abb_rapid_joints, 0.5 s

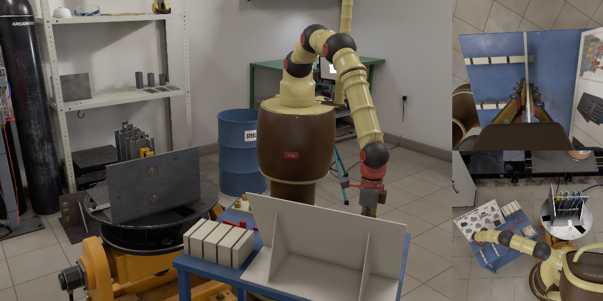R joints -23 56 27 55 0 42 -53, 698 287 709, 0 0 -100, 97 -23 0, 4. Torso joints 225. Base. Camera 1953 131 1439, -91 -22 -34, -23 97 -1
MoveAbsJ [-23.2,55.6,27.2,55.0,0.1,41.7,-53.4], vmax, fine, tool0;
g_MoveTo 4.5;
Set_torso [225.3];
Set_base [0.0,0.0,0.0];

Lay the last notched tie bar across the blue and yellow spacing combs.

MoveAbsJ [-23.2,52.8,27.2,56.7,0.1,42.9,-53.4], vmax, fine, tool0;
g_MoveTo 0.0;
Set_base [0.0,-0.2,0.0];
